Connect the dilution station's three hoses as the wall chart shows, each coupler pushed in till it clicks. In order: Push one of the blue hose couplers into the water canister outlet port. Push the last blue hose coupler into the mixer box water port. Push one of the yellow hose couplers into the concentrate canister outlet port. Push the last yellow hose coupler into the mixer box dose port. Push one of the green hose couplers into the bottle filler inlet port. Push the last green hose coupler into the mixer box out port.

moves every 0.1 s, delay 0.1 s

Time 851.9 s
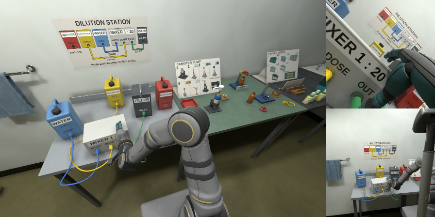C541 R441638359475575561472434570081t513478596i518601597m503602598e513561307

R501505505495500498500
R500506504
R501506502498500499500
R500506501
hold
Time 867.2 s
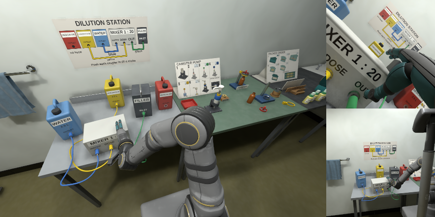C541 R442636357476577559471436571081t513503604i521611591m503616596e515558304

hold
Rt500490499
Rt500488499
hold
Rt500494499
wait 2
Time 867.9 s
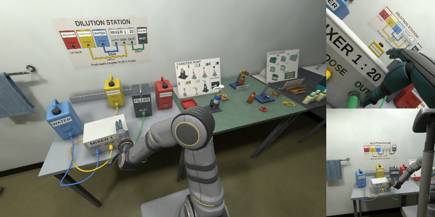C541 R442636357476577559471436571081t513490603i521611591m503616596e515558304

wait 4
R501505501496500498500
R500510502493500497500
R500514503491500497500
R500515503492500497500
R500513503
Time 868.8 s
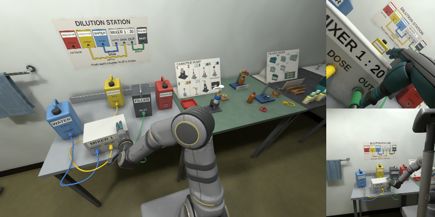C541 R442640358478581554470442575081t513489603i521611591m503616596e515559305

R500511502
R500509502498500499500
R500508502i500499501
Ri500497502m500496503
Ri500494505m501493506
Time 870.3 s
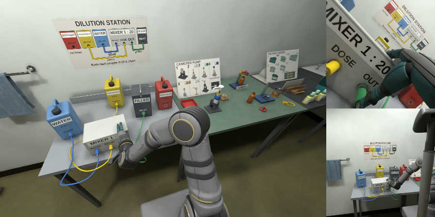C541 R445645355478581554470442575081t513489603i521611591m504616596e517564305

Ri500507492m500489507
Ri500499501m500487509
Ri500495504m501486510
Rt499504500i500495505m501487510
Rt501506501i500497503m501485511
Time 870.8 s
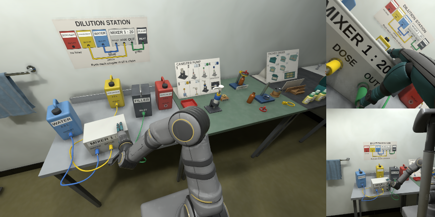C541 R445645355479582554469442576081t513490603i520613590m503618595e517564305

Rt505507501m501482511
Rt504503501i501499500m502482510
R500506503t502502501i501500500m502487508
Rt501501501i501502498m502490506
Rt503501500i501505494m501492504
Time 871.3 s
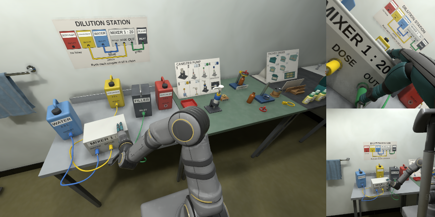C541 R445645355479581554470442575081t516493604i521612590m504618596e517564305

Rt504501500i501506494m501493503
Rt504501500i501507493
Rt502501501i499500500m501489506
Rt502501500i499494505m500485508
Rt503501500i499493507m500482511
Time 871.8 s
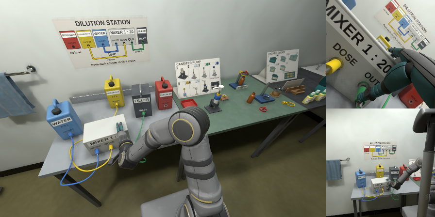C541 R445646355479582553469443576081t520493604i521617586m504619593e517564305

Rt505501500m500484511
Rt503501500m500487510
Rt493502501i500498502
Rt487502500m500486510
Rt486502500m501483511
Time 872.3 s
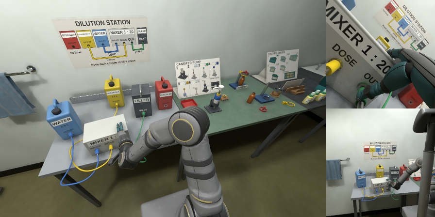C541 R445645355479581554470442575081t521495604i521613590m503618595e517564305

R500507503498500500500t494501500i500497502m501481510
R500508504t504499500m502483509
Rt505498500i499498501m502487507
R500508503498499499500t505499500i499498501m503487506
Rt506500500m502488507
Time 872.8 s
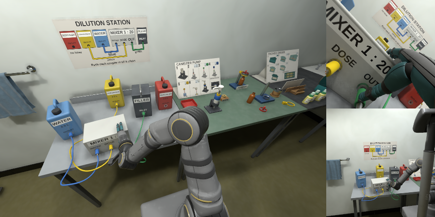C541 R445645356478580555470441575081t519495604i521612590m504617596e517564306

Rt507500500m502487507
Rm502486508
Rt499501500i500497502m501484508
Rt488502500m501483509
Rt485502500m501482510
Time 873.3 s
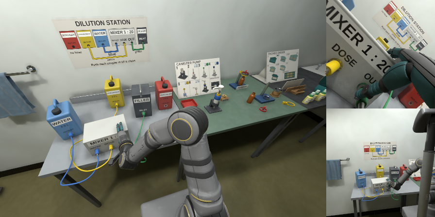C541 R445645356477580556470440574081t524495604i521612590m504617595e517565306

R500503501t487502500m501483510
R500498500t493501501i500496502m502485510
R502492498t501500500m503485510
R504486495m504486509
R504487494t504500500m504489507
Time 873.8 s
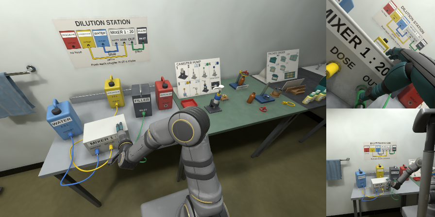C541 R441641359478581555471441575081t518496604i520608592m503613599e513561308

R503490495t495501500i500501499m503495502
Rt490501500m501505495
Rt489501500m497510492
R501499500m497511492
Rt496500500m497506497
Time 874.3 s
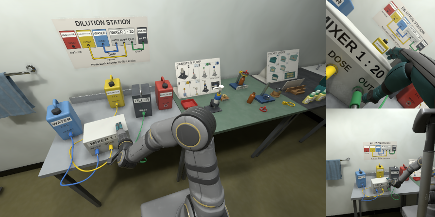C541 R442638357478582553469442576081t511497605i520608591m505613598e515558303

Rt498496499m499500500
Rt502490497i499500500m500494501
Rt504487495i498501499m500490501
Rt503482491m500495497
Rt502481488m500503494
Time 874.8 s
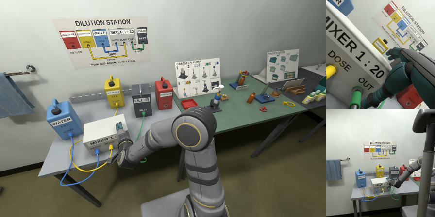C541 R442638357478582553469442576081t511487601i519609591m504609597e515558303

Rt501485489i499501499m500503494
hold
hold
hold
Ri501498503m500498504
Ri502492508m500493509
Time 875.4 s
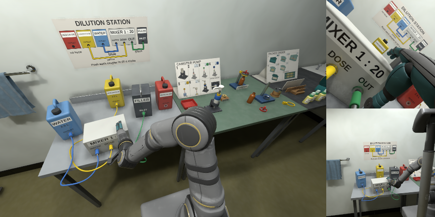C541 R442638357478582553469442576081t513469589i518610590m504611591e515558303

Rm500493509
Rm500494507
Ri500498502m500500504
Rm500502501
Rm500502500
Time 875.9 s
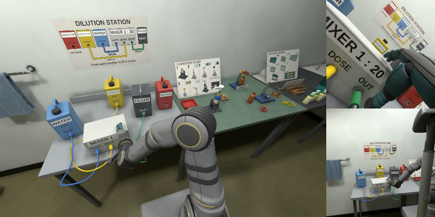C541 R442638357478582553469442576081t513469589i520603597m504605601e515558303

hold
hold
R502496498499505503500
R503492496497510506500e500499498
R503487493496515510500
R504485492495518512500
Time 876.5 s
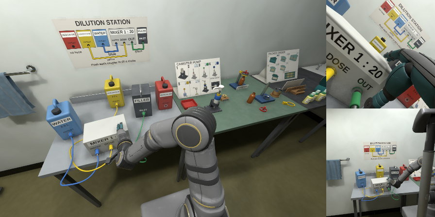C541 R442637356478582553476443578081t513469589i520603598m504606601e515557302

R505484491494520513500
R505483490494521513500
R505483490494521513500
R505482490494521513500
R505483489494521513500
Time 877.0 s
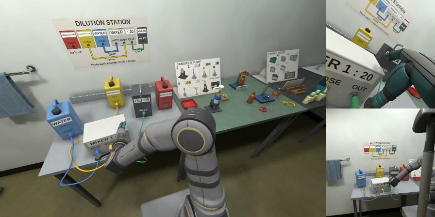C541 R444631352478582553508447585081t513469589i520603598m504606601e514556299

R505483490494521513500
R504484490494521513500
R504485491494521513500
R503489494494521513500
R502494497494521512500
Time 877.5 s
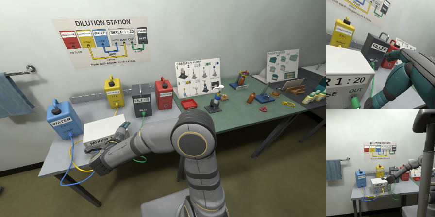C541 R446624348478582553541459581081t513469589i520603598m504606601e513555297

R502498499494521512500
R502500500494522512500
R501500500494522513500
R501500501494521513500
R501500501494521513500
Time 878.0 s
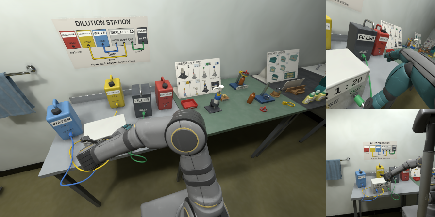C541 R446623348479583552569475568081t513469589i520603598m504606601e510558300

R501499501494521513500
R500499501494521513500e493509512
R500499501494521513500
R501500501494521513500
R501500500494521513500
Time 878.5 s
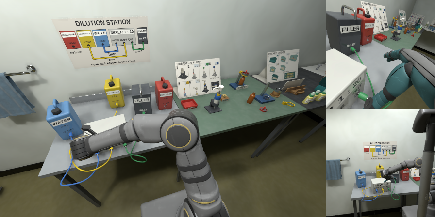C541 R446623348479583551588494546081t513469589i520603598m504606601e507561304

R501500500494521512500
R501500500494522512500
R501500501494522512500
R501499501494522513500
R501499501495521513500
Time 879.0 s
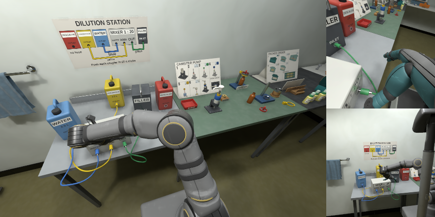C541 R446624348480584551598512518081t513469589i520603598m504606601e505564307

R500499501495521513500
R500499501494521513500
R501500501494521513500
R501500501494521512500
R501500501494521512500
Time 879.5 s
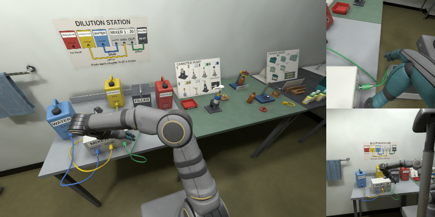C541 R446624348480584550595530488081t513469589i520603598m504606601e505565309

R499502504494522512500
R498504508494522513500
R497507511494522513500
R496507513495521513500
R496508514495521512500
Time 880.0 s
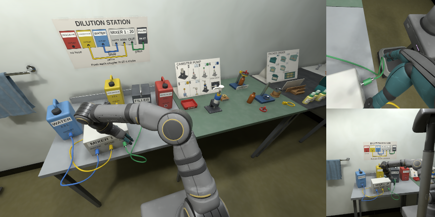C541 R445625350480585550580543459081t513469589i520603598m504606601e506567312

R496509515495521512500
R496510515494521512500
R496510515494522513500
R495510516494522513500
R495510516495521513500
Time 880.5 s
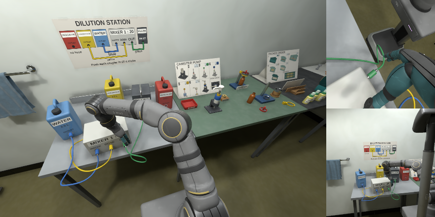C541 R443629355481585549557550435081t513469589i520603598m504606601e506571317

R495511514495519511500
R496513512496517510500
R498519508497512507500
R499523505
R500519502
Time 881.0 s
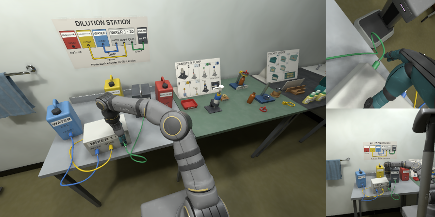C541 R441635360481585549533552421081t513469589i520603598m504606601e507575320

hold
hold
hold
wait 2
R501504502
R500508504
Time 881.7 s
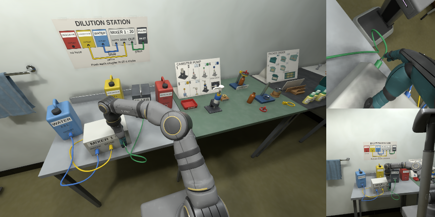C541 R441639360481585549532552421081t513469589i520603598m504606601e508576321

R500509504
R499508504499499500500
R499507503498499499500
R499507503496500499500
R500506502496500499500
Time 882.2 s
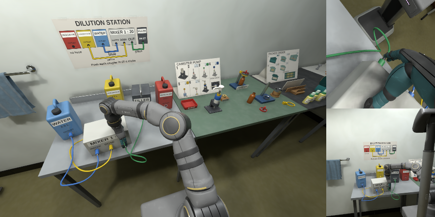C541 R441641362481586548532552421081t513469589i520603598m504606601e507578323

R500506502497500499500
hold
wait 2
R500506502499500499500
R501507502500500500500
R501508502501500500500
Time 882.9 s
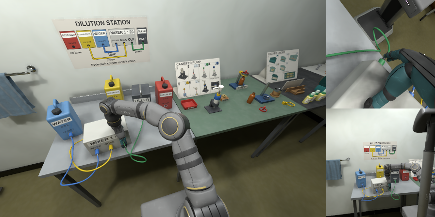C541 R444644359481586547532551420081t514469588i520603598m504606601e510581320

R501508502501500501500
R501508502500500500500
hold
hold
R501507502498500499500
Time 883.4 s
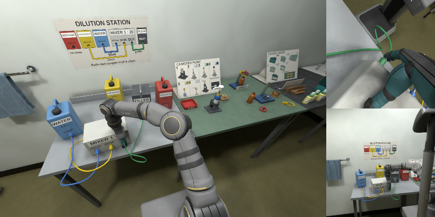C541 R444645359479584551531555422081t513469588i520603598m504606601e511580319

hold
hold
R500507502498500499500
R500508502499501499500
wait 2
R501507502498500499500
hold
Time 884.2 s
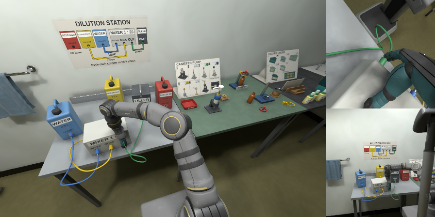C541 R444645359479583552531556423081t514469588i520603598m504607601e511579319

hold
Rm500500501
Ri499497502m499494503
Rm499490504
Ri499496502m500486504
Ri499495502m501486503
Ri499495502m502489502
Ri499494503m504497501
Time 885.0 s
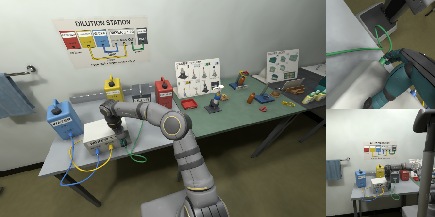C541 R444645359479583552531556423081t514468588i519600599m501595604e511579319

Rm506506499
Ri499492504m509513496
Ri498491504m510517493
Ri497491505m511518491
Ri497492503m508514491
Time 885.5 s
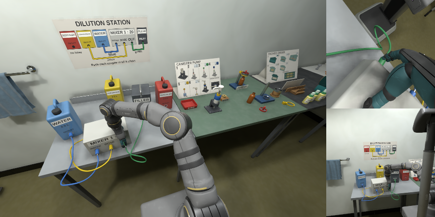C541 R444645359479583552530556423081t514469588i519596601m508607600e511580319

Ri498495502m499505498
Ri498501499m494499501
Ri499507496
Ri501509495
Ri503509495m499499501
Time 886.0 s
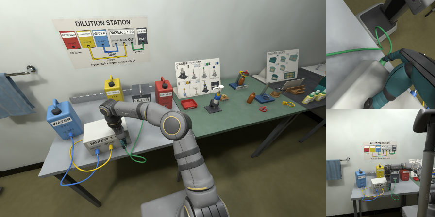C541 R444645359479583552531556423081t513469588i517596601m505611599e511580319

Ri505509495
R501501501i505508494
R501493500498500499500i503507494
R503489496502500501500i499499501
R504487492508500504500i497496502
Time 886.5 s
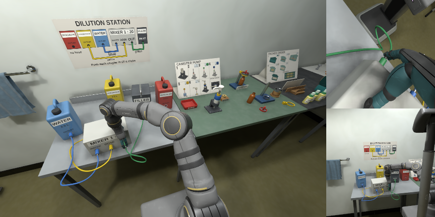C541 R440642362480583552531556423081t513469589i522605596m505610599e508577322

R506487488513500506500i497496503e521473484
R507488486516500507500e522471480
R507489485517500507500i499499501
R507490485517500507500
R507491486516500506500
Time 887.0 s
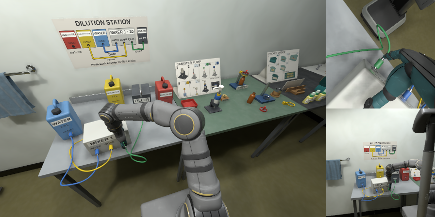C541 R442636358474570566526571435081t513469589i519601599m505610599e515567316

R507492487514500506500
R506493489512500505500
R505495492510500504500
R503496495
hold
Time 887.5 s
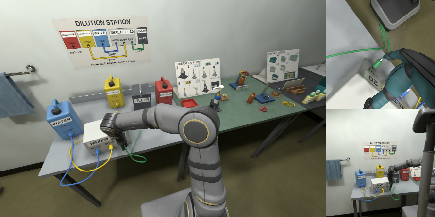C541 R444633354469555578520584449081t513469589i519600599m505610599e519558305

R501499499
R501500500501500500500
hold
hold
hold
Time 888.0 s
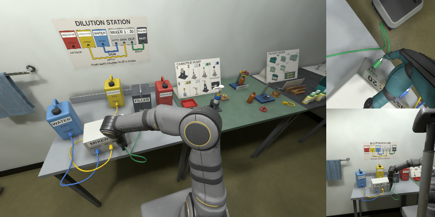C541 R444632353469553579520585451081t513469589i519600599m505610599e519557303

Rt500501501i500499500
Rt500506506i500496502m500495502
Rt500513511i499492504m499489505
Rt498517512i499492504m499483505
Rt500515509i499493503m499487504
Rt503509505m499490502
Rt501505502
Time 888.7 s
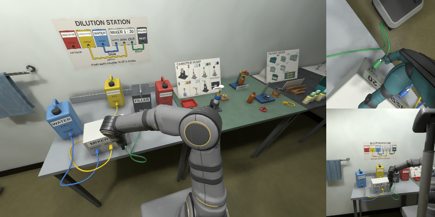C541 R444632353469553579520585451081t512485601i518591603m504595605e519557303

hold
Rt499502501i500498501m500497500
R501503500t499502501
R502507499501500501500
R502513499
R502516499
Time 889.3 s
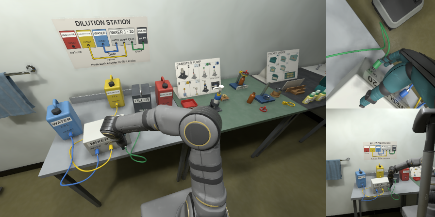C541 R444633353469553579520585451081t513491604i518588605m503588606e519557303

R502514500
R502509500
hold
hold
hold
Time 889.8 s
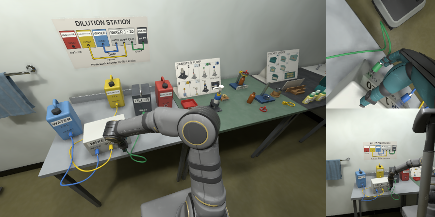C541 R445638353468552579519586452081t513491604i518587605m503588606e519558304

hold
R500502501503500501500
R500504502506500502500
R499505502507500503500
R499504503
R499503504503500502500
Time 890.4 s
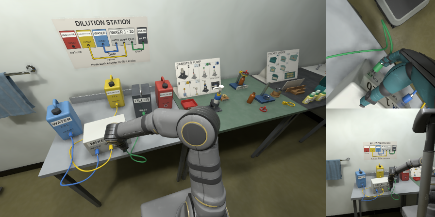C541 R445639353468548582518588456081t513491604i518587605m503588606e518557303

R498501505502499501500
R497501505m500499500
R497500506502500500500
Rm500496500
R499500505m500495501
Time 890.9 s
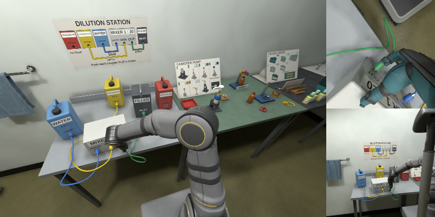C541 R448642351466545583517589458081t513491604i518587605m503591605e521560300

R499500505501500501500m500494501
Rm500493502
Rm500492502
hold
Rm500491502
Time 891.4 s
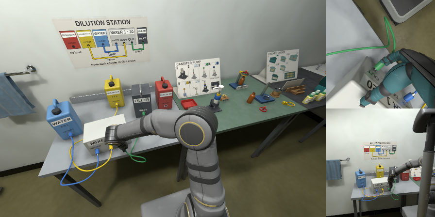C541 R447642351466545583517589459081t513491604i518587605m503591604e521560300

Rm500491502
R500499503
R500498503m500492502
Rm500492501
R500498503m500492501
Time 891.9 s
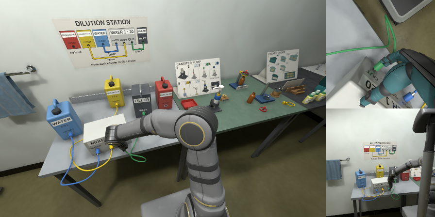C541 R447642351466545583517590459081t513491604i518587605m503588605e521560300

hold
Rm501493501
hold
hold
R501499500
R503498497i499501500
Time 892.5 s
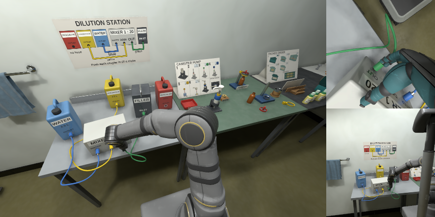C541 R443639355466545583517590459081t513491604i518587605m503587605e517558303

R503496496
R503494497m500496500
Rm500502500
Rm500506499
hold
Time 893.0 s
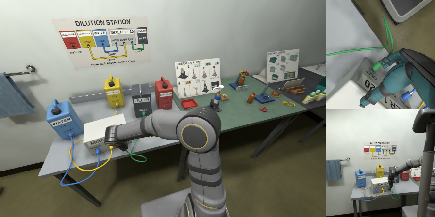C541 R444638353466544583516590459081t513491604i517587605m504583606e518556301

R501499500
hold
hold
R499499505494499497500t500502501i501499500m500498500
R497499508489497495500
R497499509488497495500
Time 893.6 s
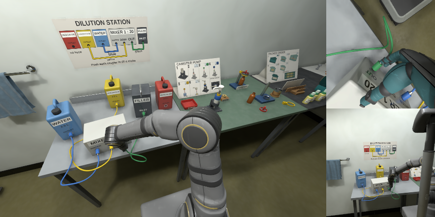C541 R444637353467545583517589459081t513492604i517586605m504587605e518556301

hold
Ri500503499
R500500501499500500500
hold
hold
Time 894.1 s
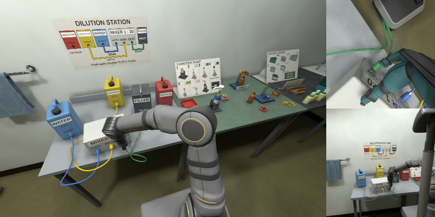C541 R443638355467555577522584450077t513494605i518582606m504585605e518560307

hold
R502500501498500499500
R502501502495499498500
R502502502494500498500
R501504501494500498500
R501506500495500498500
